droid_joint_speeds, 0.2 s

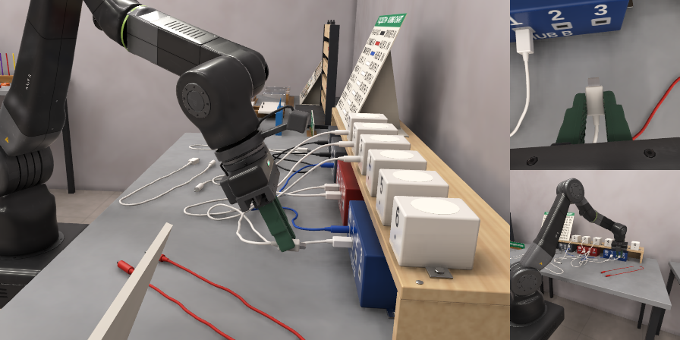R joints 26 39 69 14 49 -32, 631 -301 76, 45 -1 -89, -2 -100 0, 17. Torso joints 299. Base. Camera 642 -938 362, -8 96 -28, 100 9 1

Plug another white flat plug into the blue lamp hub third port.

[-0.03, 0.49, -0.59, 0.02, 0.08, 0.00, 0.91, 0.000, 0.000, 0.000, 0.00]
